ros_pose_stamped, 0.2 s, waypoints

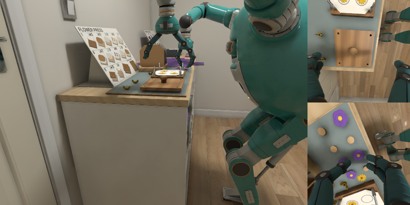R 379 -211 846, -1 1 -100, -92 39 1, 36, tips 0 -27 146, 12 26 147, -12 26 147. L 418 177 933, -1 -9 -100, -100 -1 1, 126, tips 0 91 135, 12 -90 136, -12 -90 136. Base. Camera 294 923 1016, 23 -91 -34, -97 -23 -4
right_pose: {position: {x: 0.3789, y: -0.2108, z: 0.8462}, orientation: {x: 0.550, y: -0.835, z: -0.005, w: 0.003}}
right_gripper: {position: 0.0361}
right_thumb: {thumb_x: 0.0000, thumb_y: -0.0272, thumb_z: 0.1461}
right_index: {index_x: 0.0115, index_y: 0.0261, index_z: 0.1468}
right_middle: {middle_x: -0.0115, middle_y: 0.0258, middle_z: 0.1471}
left_pose: {position: {x: 0.4179, y: 0.1772, z: 0.9334}, orientation: {x: 0.709, y: -0.703, z: 0.029, w: 0.033}}
left_gripper: {position: 0.1261}
left_thumb: {thumb_x: 0.0000, thumb_y: 0.0906, thumb_z: 0.1354}
left_index: {index_x: 0.0115, index_y: -0.0899, index_z: 0.1364}
left_middle: {middle_x: -0.0115, middle_y: -0.0896, middle_z: 0.1362}
base: {forward: 0.0000, left: 0.0000, turn_left: 0.000}

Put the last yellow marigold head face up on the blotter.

right_pose: {position: {x: 0.3887, y: -0.1808, z: 0.8543}, orientation: {x: 0.624, y: -0.782, z: -0.001, w: 0.003}}
right_gripper: {position: 0.0362}
right_thumb: {thumb_x: 0.0000, thumb_y: -0.0265, thumb_z: 0.1460}
right_index: {index_x: 0.0115, index_y: 0.0262, index_z: 0.1467}
right_middle: {middle_x: -0.0115, middle_y: 0.0256, middle_z: 0.1471}
left_pose: {position: {x: 0.4183, y: 0.1774, z: 0.9333}, orientation: {x: 0.709, y: -0.703, z: 0.029, w: 0.034}}
left_thumb: {thumb_x: 0.0000, thumb_y: 0.0908, thumb_z: 0.1353}
left_index: {index_x: 0.0115, index_y: -0.0889, index_z: 0.1367}
left_middle: {middle_x: -0.0115, middle_y: -0.0897, middle_z: 0.1361}
base: {forward: -0.0001, left: -0.0001, turn_left: 0.000}
